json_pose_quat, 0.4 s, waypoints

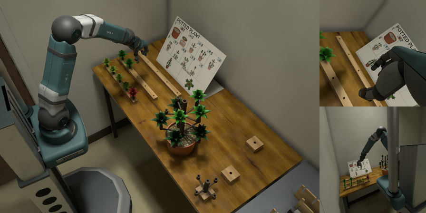R 563 272 962, 0 -1 -100, 88 47 0, 34, tips 15 13 124, 15 80 125, 6 44 74. Base. Camera 104 -806 1976, 29 56 -77, 88 -47 0
{"arm": {"position": [0.563, 0.272, 0.962], "rotation": [0.004, 0.516, 0.856, -0.004], "gripper": 0.034, "thumb": [0.015, 0.013, 0.124], "index": [0.015, 0.080, 0.125], "middle": [0.006, 0.044, 0.074]}, "base": [0.000, 0.000, 0.000]}

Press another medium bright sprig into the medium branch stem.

{"arm": {"position": [0.544, 0.412, 0.878], "rotation": [0.005, 0.422, 0.907, -0.005], "middle": [0.006, 0.043, 0.074]}}
